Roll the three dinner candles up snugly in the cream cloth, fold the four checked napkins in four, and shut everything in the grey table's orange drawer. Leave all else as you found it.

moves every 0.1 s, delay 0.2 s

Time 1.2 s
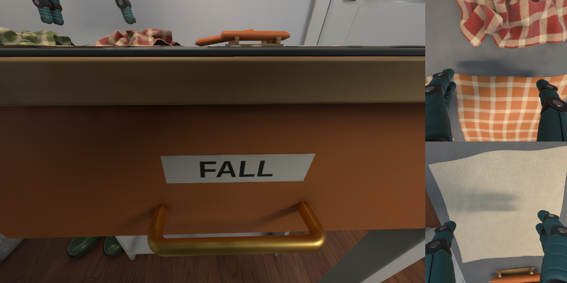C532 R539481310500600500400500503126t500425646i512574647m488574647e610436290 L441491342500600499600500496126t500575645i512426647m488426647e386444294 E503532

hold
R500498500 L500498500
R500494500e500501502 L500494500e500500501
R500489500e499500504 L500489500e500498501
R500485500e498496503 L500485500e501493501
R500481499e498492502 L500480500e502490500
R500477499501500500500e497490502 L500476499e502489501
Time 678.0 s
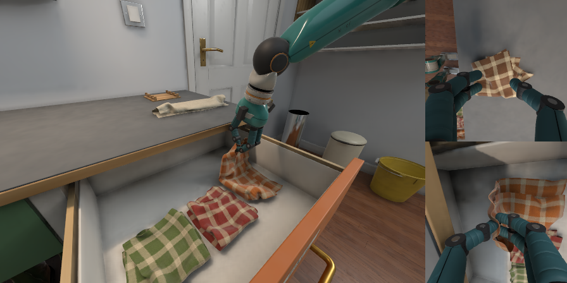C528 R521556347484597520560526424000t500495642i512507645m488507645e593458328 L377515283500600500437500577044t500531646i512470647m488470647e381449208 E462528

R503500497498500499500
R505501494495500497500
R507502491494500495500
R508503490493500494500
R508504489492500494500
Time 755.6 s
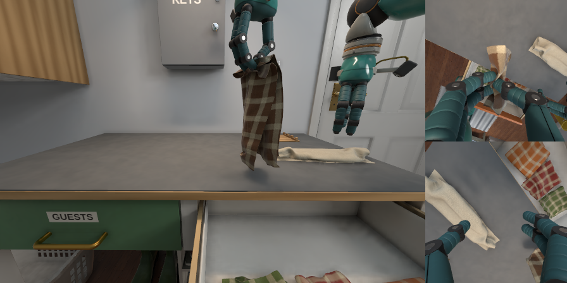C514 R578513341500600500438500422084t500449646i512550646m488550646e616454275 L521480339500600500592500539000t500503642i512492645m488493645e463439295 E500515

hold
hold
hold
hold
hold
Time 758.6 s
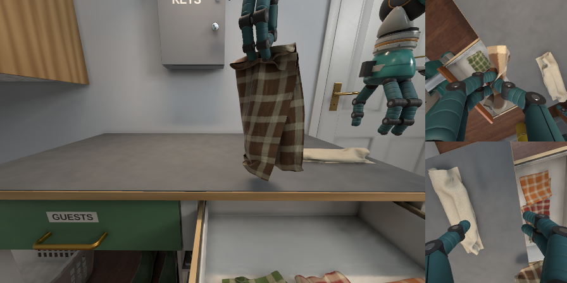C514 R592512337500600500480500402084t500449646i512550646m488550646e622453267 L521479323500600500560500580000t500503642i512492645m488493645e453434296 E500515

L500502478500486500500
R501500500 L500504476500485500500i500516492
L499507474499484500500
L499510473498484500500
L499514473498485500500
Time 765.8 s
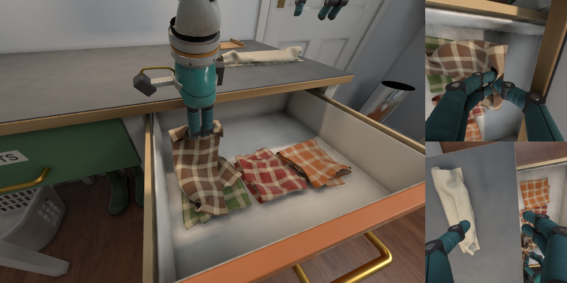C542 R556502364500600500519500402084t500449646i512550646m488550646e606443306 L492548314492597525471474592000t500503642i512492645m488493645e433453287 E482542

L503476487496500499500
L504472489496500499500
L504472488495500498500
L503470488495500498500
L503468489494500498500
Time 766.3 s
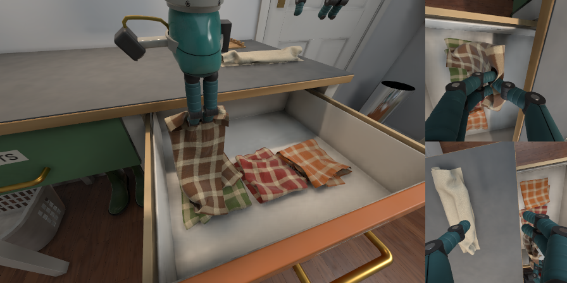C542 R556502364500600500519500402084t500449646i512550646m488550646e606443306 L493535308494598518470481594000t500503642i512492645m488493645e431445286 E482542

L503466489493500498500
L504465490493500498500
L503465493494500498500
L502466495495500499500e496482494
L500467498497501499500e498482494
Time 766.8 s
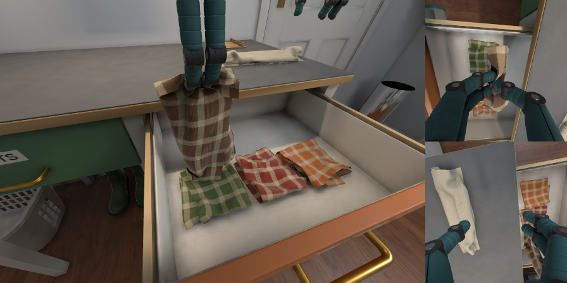C542 R556502364500600500519500402084t500449646i512550646m488550646e606443306 L495516302498600507470493595000t500503642i512492645m488493645e427436283 E482542

L500468500498502500500
L499468501498504500500
L499468501498507500500
L498469501499509500500
L498470502499509500500
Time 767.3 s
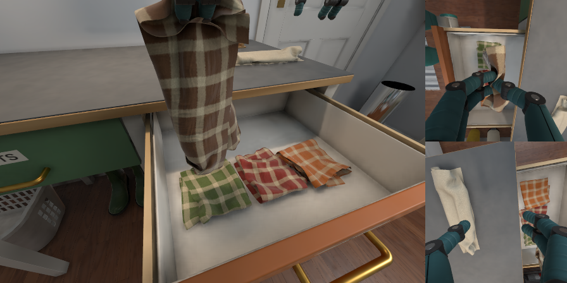C542 R556502364500600500519500402084t500449646i512550646m488550646e606443306 L495498301499600502475498597000t500503642i512492645m488493645e425428280 E482542

L498472502499510500500
L499475503499511500500
L499479503500511500500
L498482504500511500500
L497485505500511500500
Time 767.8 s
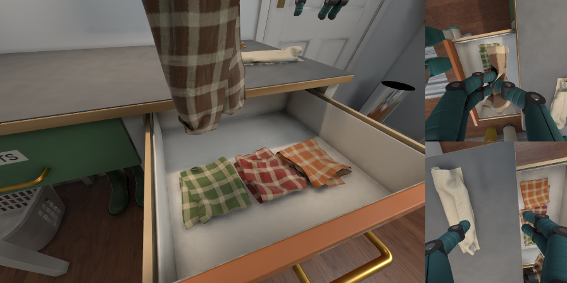C542 R556502364500600500519500402084t500449646i512550646m488550646e606443306 L495483302500600500493500600000t500503642i512492645m488493645e424422278 E482542

L497487508500512500500
L497488512500512500500
L496489515500513501500
L495490518500514501500i500516492
L495490520500514500500
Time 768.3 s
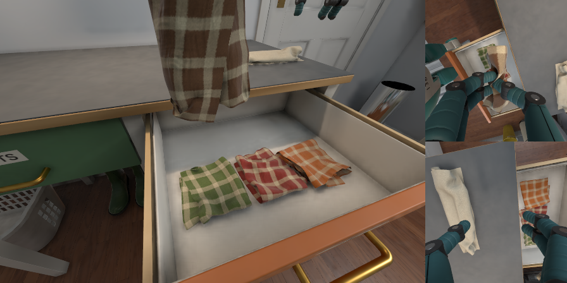C542 R556502364500600500519500402084t500449646i512550646m488550646e606443306 L493476306500600500513500599000t500503642i512492645m488493645e424421277 E482542

L494491521500514500500
L493492522500515500500
L494494523500515500500
L495495523500515500500
L495496521500514500500
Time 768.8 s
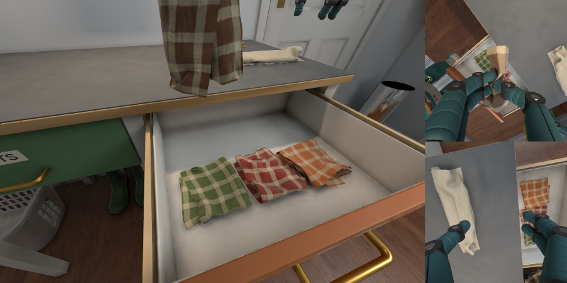C542 R556502364500600500519500402084t500449646i512550646m488550646e606443306 L490471317500600500539500592000t500503642i512492645m488493645e427423279 E482542

L495497520501514500500
L495499519501514501500
L497500519500515501500
L498501520500516500500
L498501520500516500500
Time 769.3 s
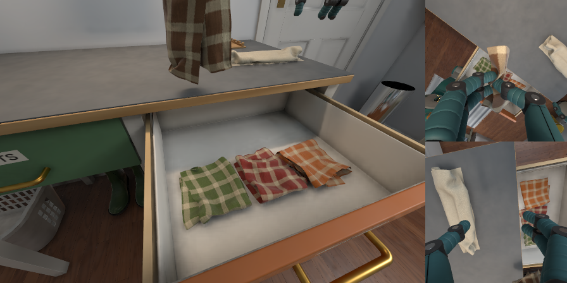C542 R556502364500600500519500402084t500449646i512550646m488550646e606443306 L487469330500600500565500576000t500503642i512493645m488493645e432425281 E482542

L497502520501516500500
L498502519501516500500
L499502519500516500500
L500502519500514500500
L499503517500513500500
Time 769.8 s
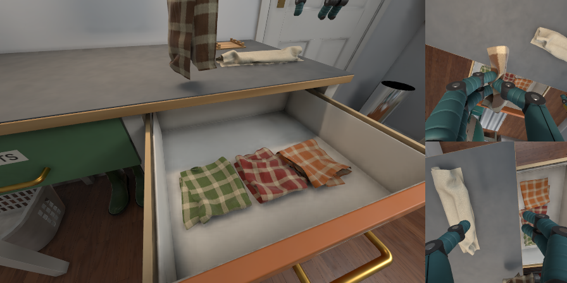C542 R556502364500600500519500402084t500449646i512550646m488550646e606443306 L486470341500600500585500553000t500503642i512493645m488493645e440428283 E482542

L499504514501511500500
L499504512501509500500
L499504510500507501500
L499508508500505501500
L499512506
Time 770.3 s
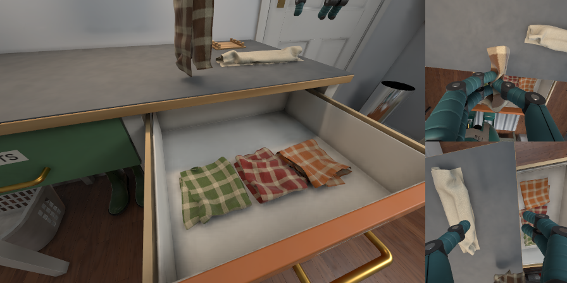C542 R556502364500600500519500402084t500449646i512550646m488550646e606443306 L486472349500600500594500535000t500503642i512493645m488493645e451431284 E482542

L499516504500501500500
L498517503500501500500
L494517501
L489516498
L483515496
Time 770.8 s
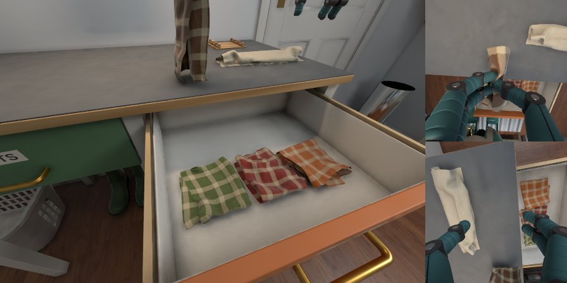C542 R556502364500600500519500402084t500449646i512550646m488550646e606443306 L485479351500600500595500531000t500503642i512493645m488493645e454434285 E482542

L479515495
L478515494
L479515494
L479515494
L478515495
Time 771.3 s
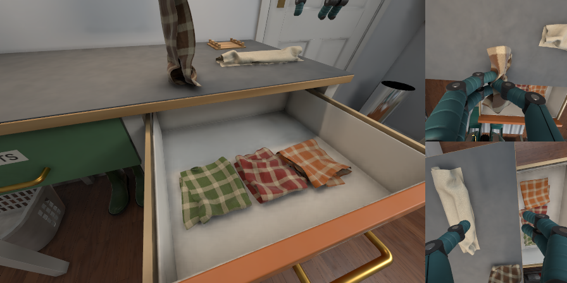C542 R556502364500600500519500402084t500449646i512550646m488550646e606443306 L476487349500600500595500531000t500503642i512493645m488493645e438438286 E482542

L477515494
L478514494
L486509496
hold
L500500500500501500500
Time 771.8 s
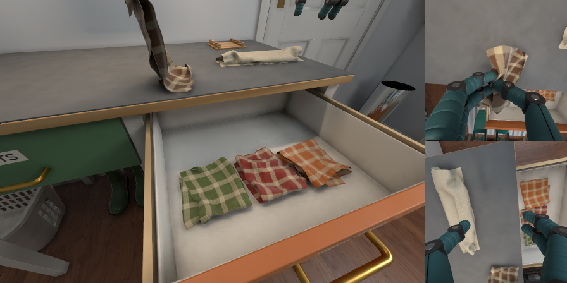C542 R556502364500600500519500402084t500449646i512550646m488550646e606443306 L463495346500600500595500531000t500503642i512493645m488493645e423442284 E482542

hold
L500500500
L498501499
L488507497
L477515494
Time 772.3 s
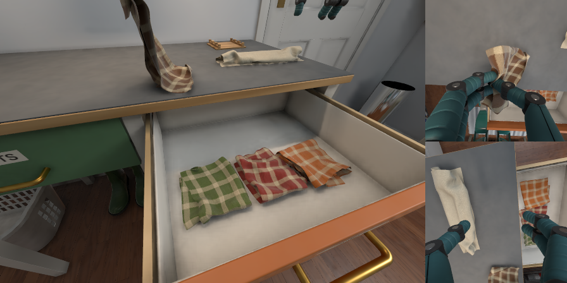C542 R556502364500600500519500402084t500449646i512550646m488550646e606443306 L463496345500600500595500530000t500503642i512493645m488493645e422442283 E482542

L470519491
L469518491
L470516492
L472515492e477503487
L474512492
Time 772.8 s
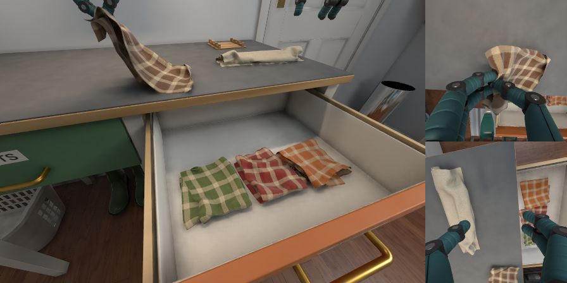C542 R556502364500600500519500402084t500449646i512550646m488550646e606443306 L449504342500600500595500530000t500503642i512493645m488493645e410446279 E482542

L474511492
L474510492
L476508493
L478507494
L479507494
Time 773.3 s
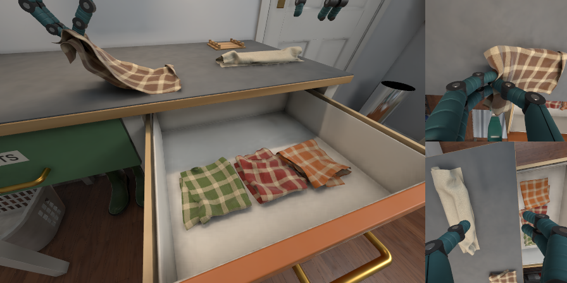C542 R556502364500600500519500402084t500449646i512550646m488550646e606444306 L435510337500600500595500530000t500503642i512493645m488493645e399448273 E482542

L483505495
L488503496
L493502498
hold
hold
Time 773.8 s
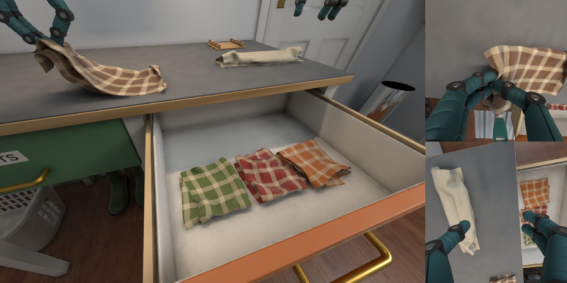C542 R556502364500600500519500402084t500449646i512550646m488550646e606444306 L426513335500600500595500530000t500503642i512493645m488493645e393449268 E482542

hold
E507491
E528467
E555438
E574416
E576414
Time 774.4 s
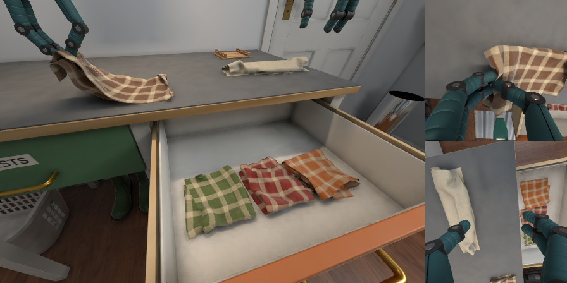C540 R560502360500600500516500401084t500449646i512550646m488550646e607444301 L428513334500600500596500527000t500503642i512493645m488493645e393450268 E486538

E557435
hold
hold
hold
hold
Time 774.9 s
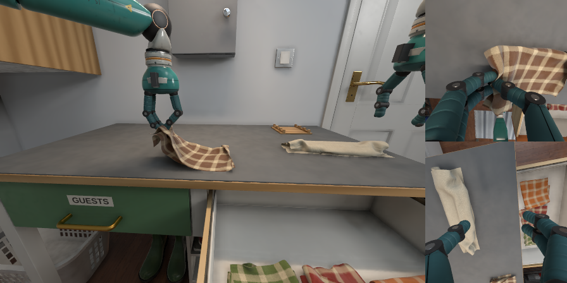C519 R600513333500600500483500401084t500449646i512550646m488550646e626454262 L468524352500600500600500494000t500503642i512493645m488493645e413460301 E504518

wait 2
L501500500
L505501499500501501500
L509503498500501503500
L512504498501502504500
L514504498501502504500
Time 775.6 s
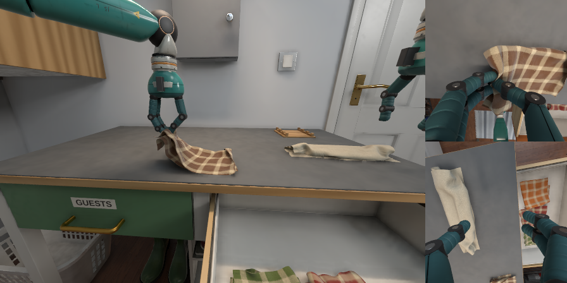C518 R602513332500600500482500402084t500449646i512550646m488550646e627454260 L471524352499600500600501492000t500503642i512493645m488493645e415460303 E504517

L516503497500502503500
L517502497500502502500
L518500497500501500500
L519498497500500497500
L520497497500500495500
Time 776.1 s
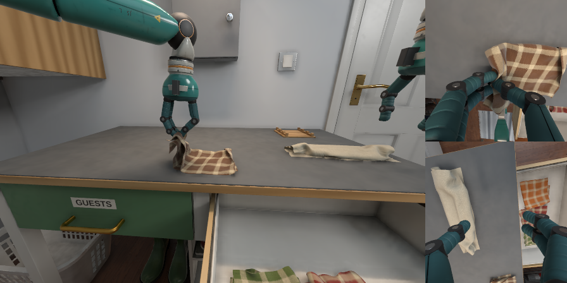C518 R602513332500600500481500402084t500449646i512550646m488550646e626454260 L478526351493600501599507489000t500503642i512493645m488493645e423461305 E504517

L520497497499500494500
L521500496499500494500
L522503496499500494500
L523506496499500494500
L522507497500500494500
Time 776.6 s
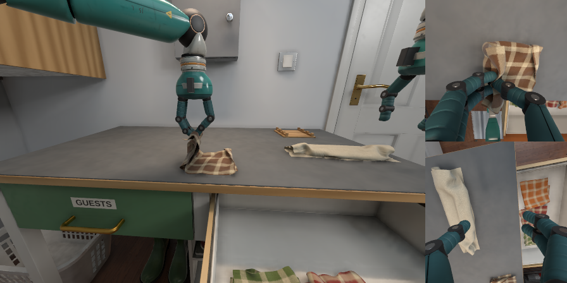C518 R602513332500600500482500402084t500449646i512550646m488550646e626454260 L491525349502600500599498489000t500503642i512493645m488493645e427462306 E504517

L520510497500500495500
L518512497500500496500
L515515498500500496500
L513516498499500497500
L510515499500500498500
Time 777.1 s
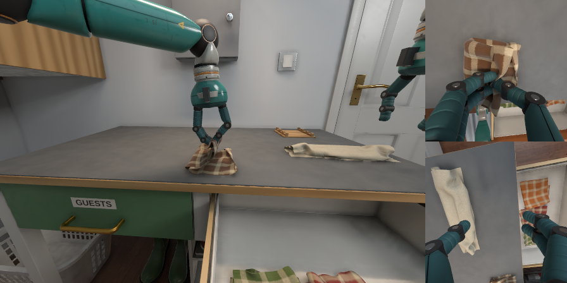C518 R602513332500600500482500402084t500449646i512550646m488550646e626454260 L502531347512599499599488489000t500503642i512493645m488493645e432466307 E504517

L508514499500500498500
L506512499
L504511499
L503510499
L502509500
